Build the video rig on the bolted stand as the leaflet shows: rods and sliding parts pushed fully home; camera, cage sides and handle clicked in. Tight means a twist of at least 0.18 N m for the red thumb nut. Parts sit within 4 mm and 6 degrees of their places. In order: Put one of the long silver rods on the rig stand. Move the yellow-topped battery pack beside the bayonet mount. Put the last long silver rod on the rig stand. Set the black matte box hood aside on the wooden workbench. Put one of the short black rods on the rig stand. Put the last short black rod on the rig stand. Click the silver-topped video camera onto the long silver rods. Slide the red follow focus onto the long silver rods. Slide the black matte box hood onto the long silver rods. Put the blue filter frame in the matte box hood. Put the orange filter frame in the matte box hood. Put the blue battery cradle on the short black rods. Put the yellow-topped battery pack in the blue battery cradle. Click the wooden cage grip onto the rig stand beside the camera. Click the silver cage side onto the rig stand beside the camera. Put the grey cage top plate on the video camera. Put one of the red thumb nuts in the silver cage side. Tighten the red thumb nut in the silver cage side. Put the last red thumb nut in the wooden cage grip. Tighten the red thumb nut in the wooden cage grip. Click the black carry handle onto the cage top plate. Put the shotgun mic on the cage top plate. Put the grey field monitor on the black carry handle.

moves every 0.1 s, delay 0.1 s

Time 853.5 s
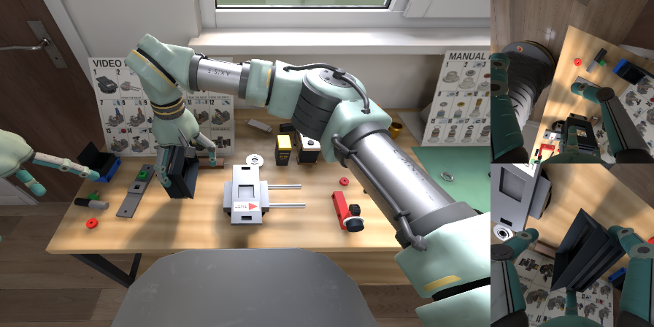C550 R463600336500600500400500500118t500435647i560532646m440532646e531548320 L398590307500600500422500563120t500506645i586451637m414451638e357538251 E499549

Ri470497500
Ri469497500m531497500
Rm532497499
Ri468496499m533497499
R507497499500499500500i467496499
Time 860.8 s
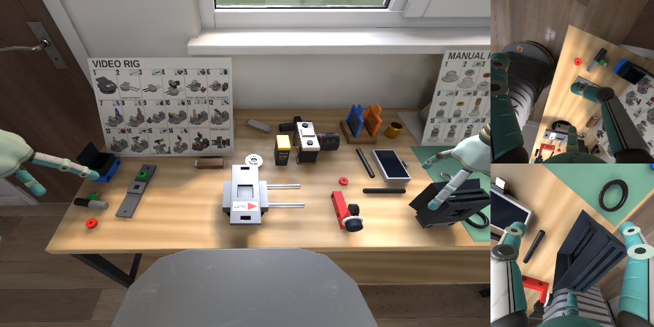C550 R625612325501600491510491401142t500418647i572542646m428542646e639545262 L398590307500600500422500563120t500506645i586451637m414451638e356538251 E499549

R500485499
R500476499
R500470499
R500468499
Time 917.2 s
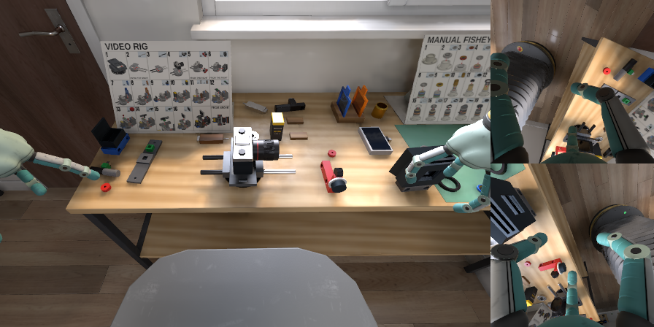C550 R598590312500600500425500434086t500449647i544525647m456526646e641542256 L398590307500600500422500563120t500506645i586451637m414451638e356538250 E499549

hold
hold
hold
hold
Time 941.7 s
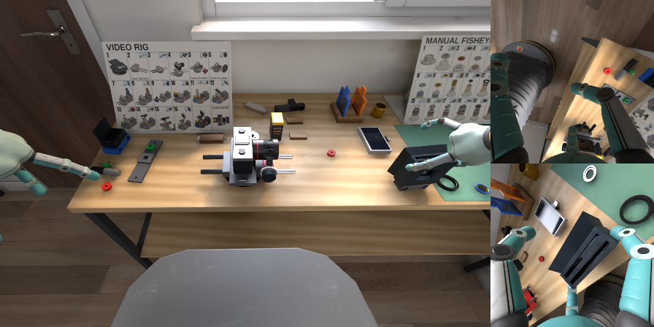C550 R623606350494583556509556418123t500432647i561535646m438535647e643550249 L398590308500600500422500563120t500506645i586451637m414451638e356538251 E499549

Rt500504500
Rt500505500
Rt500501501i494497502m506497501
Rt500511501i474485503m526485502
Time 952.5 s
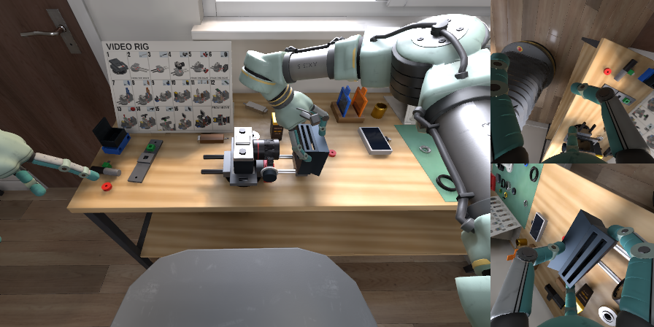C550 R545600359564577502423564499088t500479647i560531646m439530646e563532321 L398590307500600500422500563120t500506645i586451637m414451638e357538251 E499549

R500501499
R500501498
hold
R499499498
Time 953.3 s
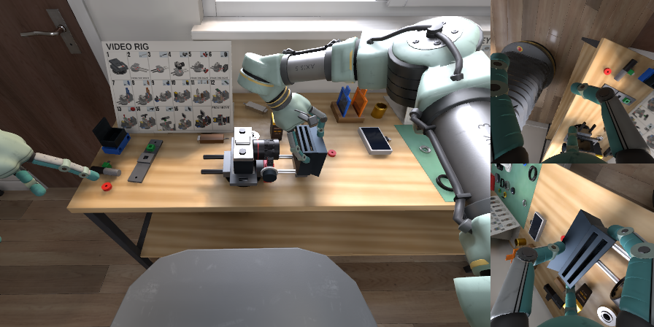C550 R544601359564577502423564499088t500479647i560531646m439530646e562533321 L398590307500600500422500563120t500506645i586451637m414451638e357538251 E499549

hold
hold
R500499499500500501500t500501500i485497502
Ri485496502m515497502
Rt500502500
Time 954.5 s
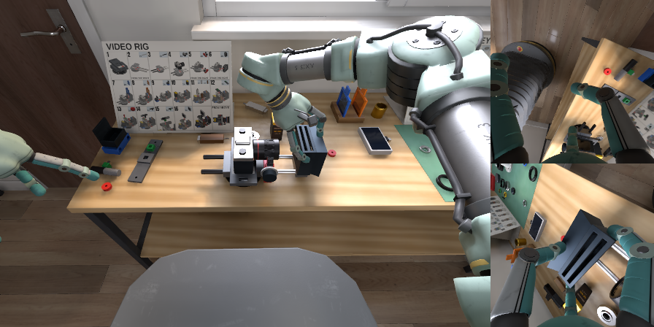C550 R544601359564577502423564499087t500481647i560530646m439530646e562532321 L398590307500600500422500563120t500506645i586451637m414451638e357538251 E499549

R509499498
R505499498i485496502
Rm515496502
hold
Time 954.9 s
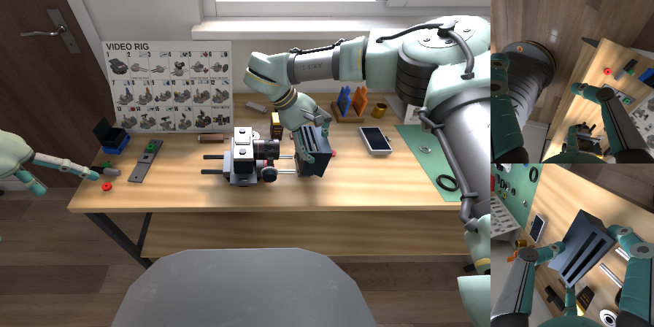C550 R547601359564577502423564499088t500479647i560530646m439530646e565532321 L398590307500600500422500563120t500506645i586451637m414451638e357538251 E499549

hold
R499497498
R497495496499501501500
R495495496
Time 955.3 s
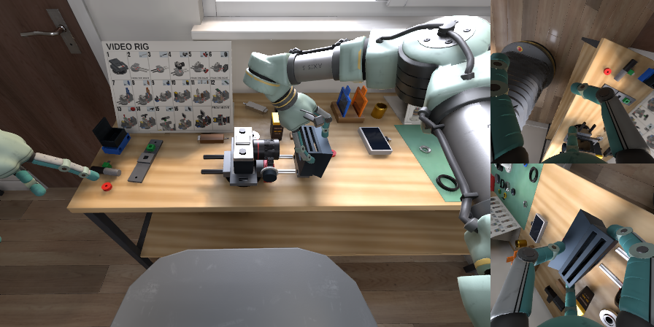C550 R547601359564577502423564499088t500479647i560530647m439530647e565532321 L398590307500600500422500563120t500506645i586451637m414451638e357538251 E499549

R494497497
R496499499
R498500499
R500501499
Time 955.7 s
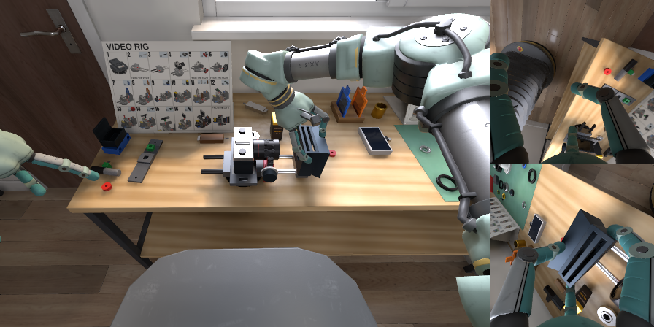C550 R545600358563577500423563499088t500479647i560530647m439530647e563532321 L398590307500600500422500563120t500506645i586451637m414451638e357538251 E499549

hold
R501501499
R501501499
R500500499
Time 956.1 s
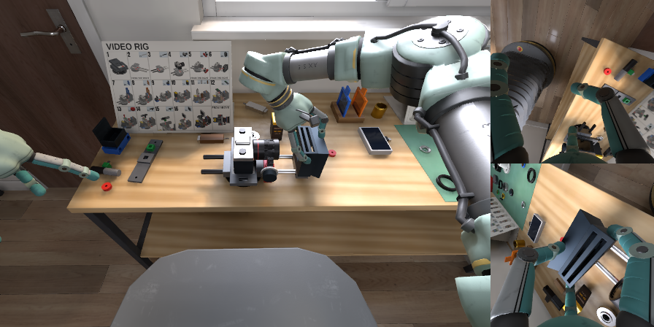C550 R544601358563577500423563499088t500479647i560530647m439530647e563532321 L398590307500600500422500563120t500506645i586451637m414451638e357538251 E499549

R499499499
R498497498
R498496498
R498496498
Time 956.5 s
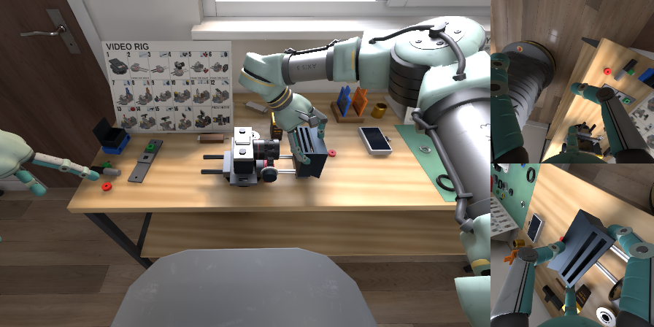C550 R544601358563577500423563499088t500479647i560530647m439530647e563533321 L398590307500600500422500563120t500506645i586451637m414451638e357538251 E499549

R498497499
Rt500501499
hold
Ri485496502
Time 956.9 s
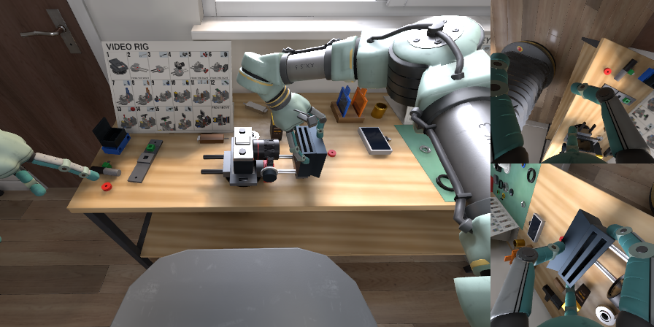C550 R543601358564577500423564499088t500478647i560530647m440530647e562532321 L398590307500600500422500563120t500506645i586451637m414451638e357538251 E499549

Rt500502499
Rt500503499
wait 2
R504499499
R508499500
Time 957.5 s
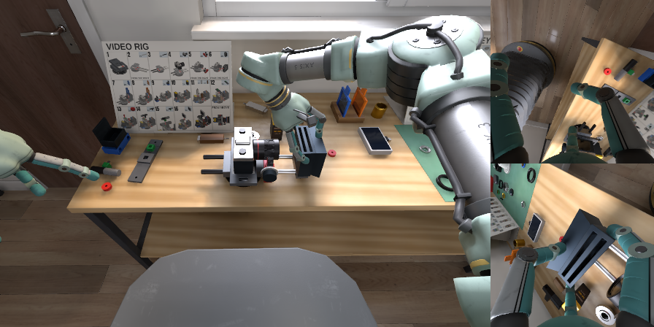C550 R543601358564577500423564499087t500480646i560530647m440530647e562532321 L398590307500600500422500563120t500506645i586451637m414451638e357538251 E499549

R511499500t500498501
R511498500
R508498500i485496502
hold
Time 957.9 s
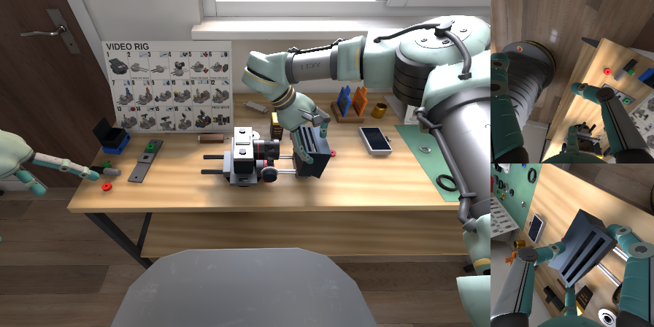C550 R546601359563577500423563499088t500479647i560529647m440530647e564532321 L398590307500600500422500563120t500506645i586451637m414451638e357538251 E499549

hold
hold
R499495499500500506500
R498492499499500510500
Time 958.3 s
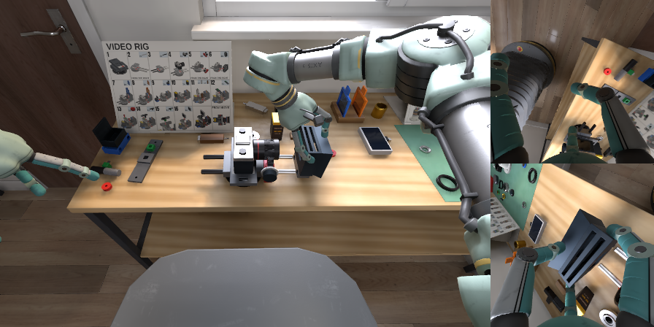C550 R547601359563577500423563499088t500479647i560529647m440530647e565532321 L398590307500600500422500563120t500506645i586451637m414451638e357538251 E499549

R497492499499500510500
R496495499
R496498499
R496500499t500501500
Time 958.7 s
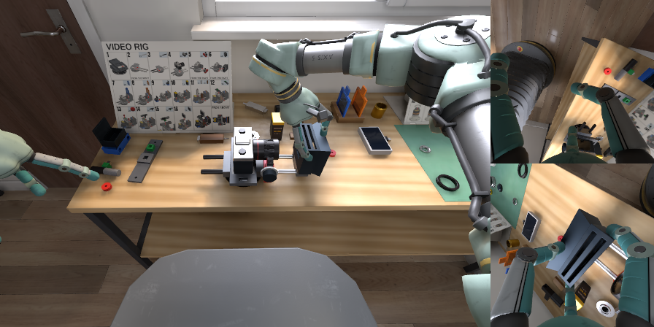C550 R545599359556583500417556499088t500478647i560529648m439529647e568532320 L398590307500600500422500563120t500506645i586451637m414451638e356538251 E499549

R497502499
R498503499t500503500
R499503499t500504499i485497502
R499502498t500505499
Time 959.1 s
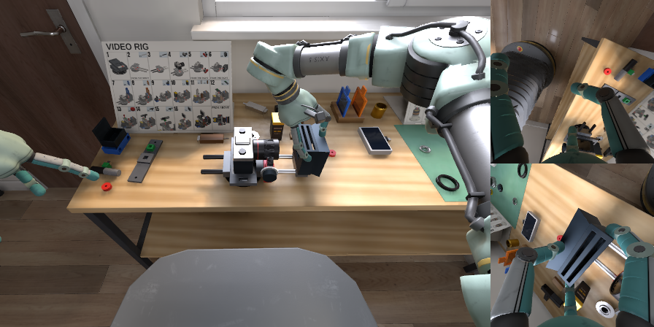C550 R545600359556583499417556499088t500478647i560528648m440529647e567532320 L398590307500600500422500563120t500506645i586451637m414451638e357538251 E499549

R498501498t500506498i485496502m515497502
R497500498
R497498499
R497496499
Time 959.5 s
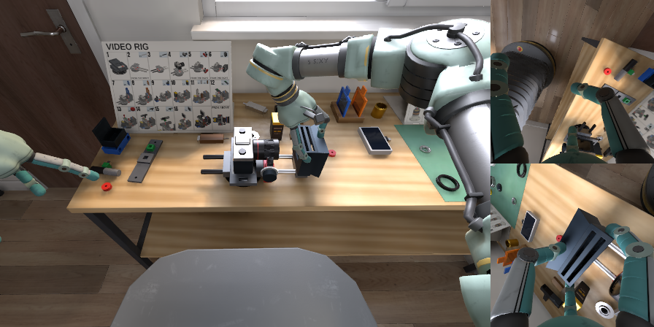C550 R544601359556583500417556499086t500481646i560528648m440529647e567533320 L398590307500600500422500563120t500506645i586451637m414451638e357538251 E499549

R496495498
R496496498
hold
hold
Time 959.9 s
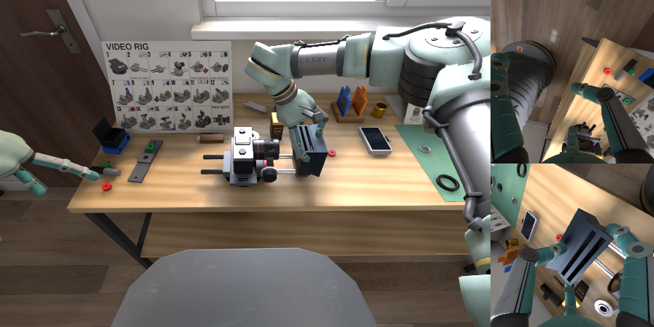C550 R543600359556583500417556499085t500482646i560528648m439529648e566532320 L398590307500600500422500563120t500506645i586451637m414451638e357538250 E499549

hold
R502498499
R506498499
R510498499
R511498499t500496501
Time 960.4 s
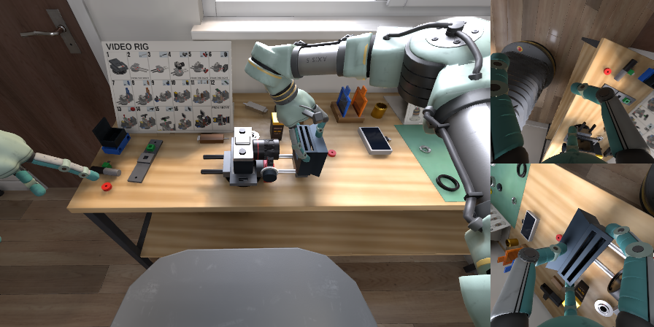C550 R544600359556583500417556499085t500483646i560528648m439529648e567532320 L398590307500600500422500563120t500506645i586451637m414451638e357538250 E499549

R508499499
hold
Ri485496502m515496502
hold
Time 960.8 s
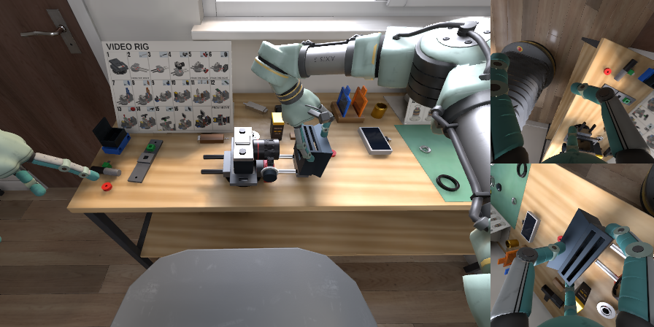C550 R546600359555583500417555499087t500479646i560528648m439529648e570532320 L398590307500600500422500563120t500506645i586451637m414451638e357538251 E499549

hold
R499497500501501498500
R497495501502501496500
R495495501
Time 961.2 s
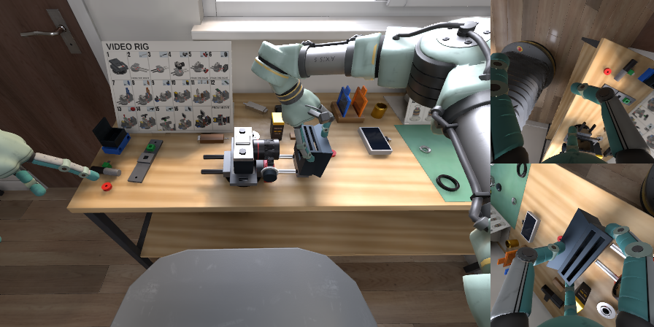C550 R546600359556583500417556499087t500479646i560528648m440529648e569532320 L398590307500600500422500563120t500506645i586451637m414451638e357538251 E499549

R494496499
R495499498
R498501498
R500502499
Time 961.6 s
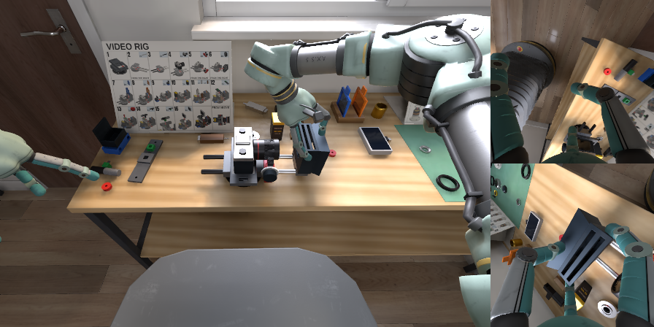C550 R544599359558581501419558500087t500479646i560528648m440529648e566532320 L398590307500600500422500563120t500506645i586451637m414451638e357538251 E499549

R501502499
R500502499
R500502499
R500501499
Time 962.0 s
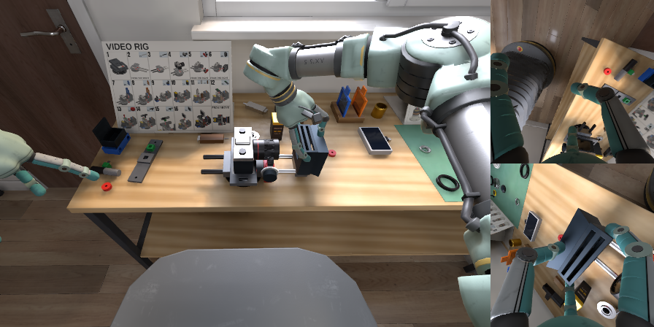C550 R544601360558581500419558500087t500479646i560528648m440529648e566533321 L398590307500600500422500563120t500506645i586451637m414451638e357538251 E499549

R500500499
R499497498
R498496498
R497495498
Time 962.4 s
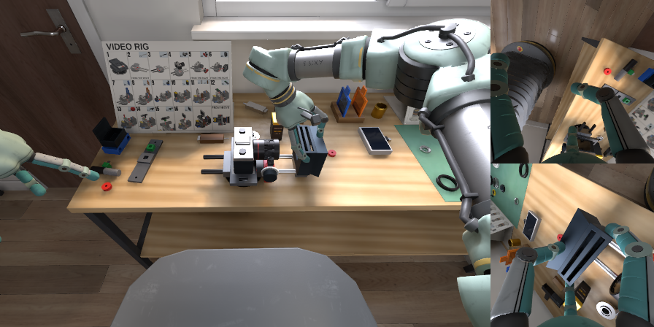C550 R544601360558581500419558500087t500479646i560527648m440528648e565533321 L398590307500600500422500563120t500506645i586451637m414451638e357538251 E499549

hold
R499497499
R500498499
hold
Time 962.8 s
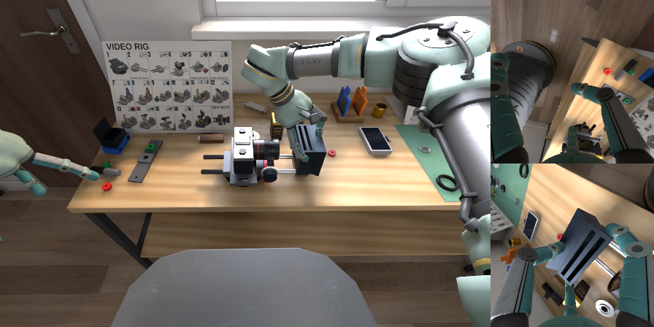C550 R543600359558581500419558500087t500479646i561527648m440528648e565532321 L398590307500600500422500563120t500506645i586451637m414451638e357538251 E499549

hold
R504499498
R508499497
R511499497
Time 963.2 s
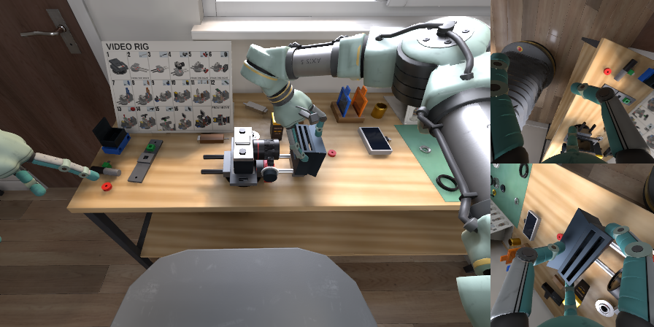C550 R543600359558581500419558500087t500479646i561527649m440528648e565532321 L398590307500600500422500563120t500506645i586451637m414451638e357538251 E499549

R512498497
R509498497
hold
hold
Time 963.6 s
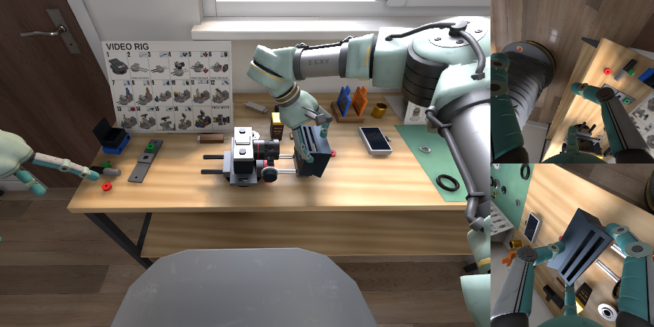C550 R546600359558581500419558500087t500479646i561527648m440528648e568532320 L398590307500600500422500563120t500506645i586451637m414451638e357538251 E499549

hold
R499496497
R497494496
R495494496
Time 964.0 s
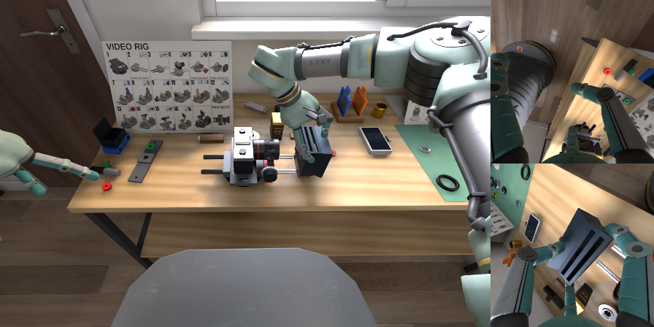C550 R546600358558581500419558500087t500479646i561527648m440528648e568532320 L398590307500600500422500563120t500506645i586451637m414451638e357538251 E499549

R494496497
R495499498
R498501499
R500503499
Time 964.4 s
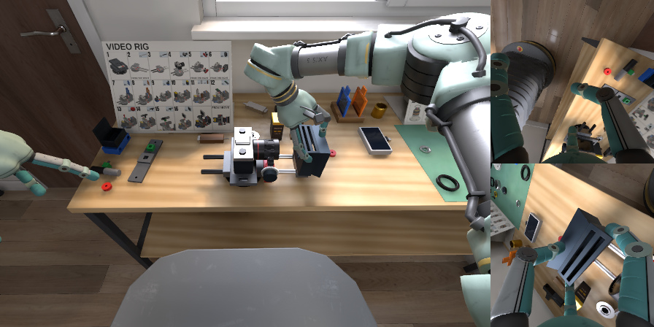C550 R544599358558581501419558500087t500479646i561527649m440528648e567531320 L398590307500600500422500563120t500506645i586451637m414451638e357538251 E499549

R501503499
R501502499
R500502499
hold
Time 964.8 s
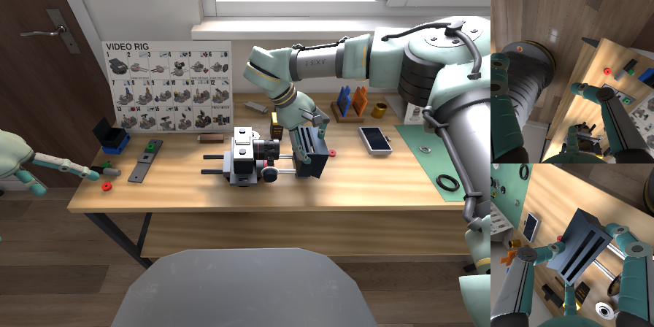C550 R544601358558581500419558500087t500479646i561527649m440528648e566532320 L398590307500600500422500563120t500506645i586451637m414451638e357538251 E499549

R499500498
R499497498
R498495498
R498495499
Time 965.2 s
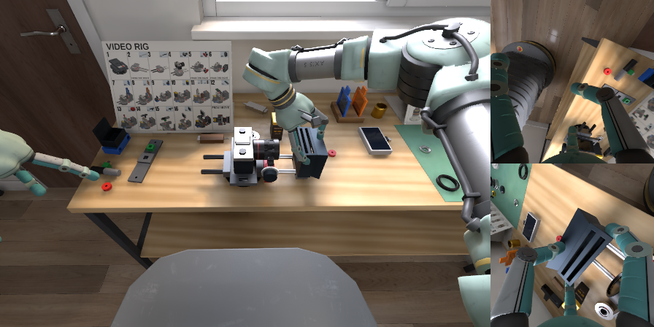C550 R543601358558581500419558500087t500479646i561527649m440528648e566533321 L398590307500600500422500563120t500506645i586451637m414451638e357538251 E499549

R498496499
hold
Rt500501500
R500498499501500501500i485496502
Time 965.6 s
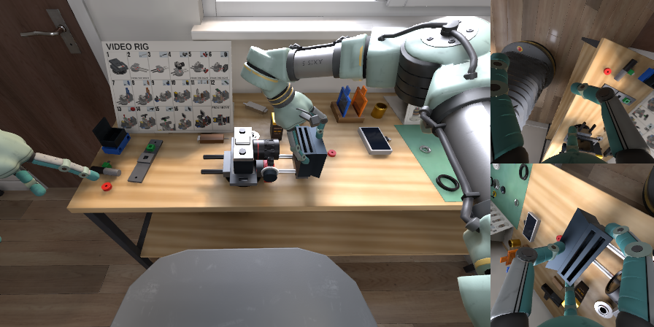C550 R543600358559581500419559500087t500479647i561527649m440528648e565532321 L398590307500600500422500563120t500506645i586451637m414451638e357538251 E499549

hold
Rt500502500
hold
Rt500503500
hold
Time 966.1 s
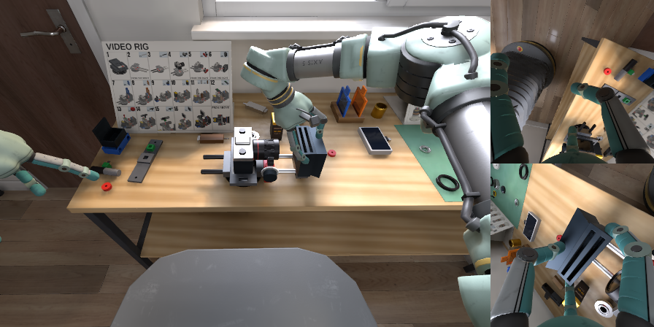C550 R543600358559581501419559501086t500479647i561527649m440528648e565532321 L398590307500600500422500563120t500506645i586451637m414451638e357538251 E499549

R503498500
R507498500
R510498501
R511499501t500498500
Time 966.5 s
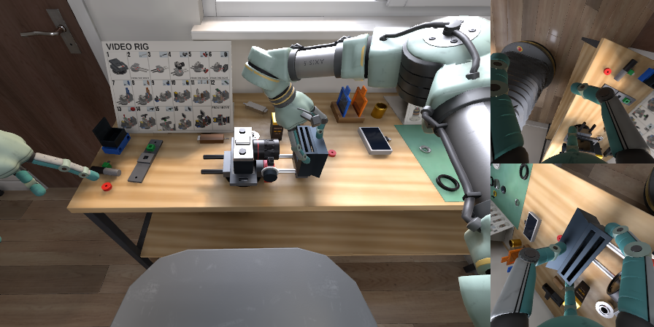C550 R544600358558581501419558501085t500481647i561527649m440528648e566532320 L398590307500600500422500563120t500506645i586451637m414451638e357538251 E499549

R509499501i485496502
hold
hold
Rm515496502
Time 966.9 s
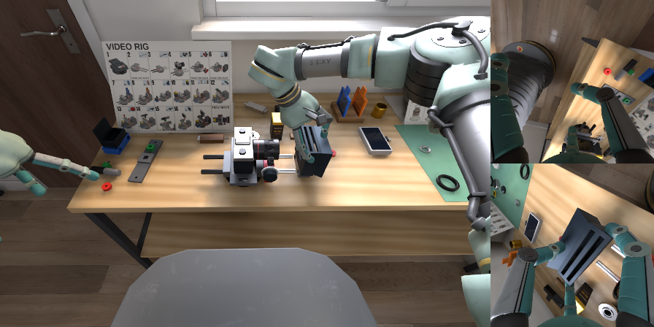C550 R546600359558581501419558501086t500479647i561527649m440528648e568532320 L398590307500600500422500563120t500506645i586451637m414451638e357538251 E499549

hold
hold
R499496499
R497494500499500501500
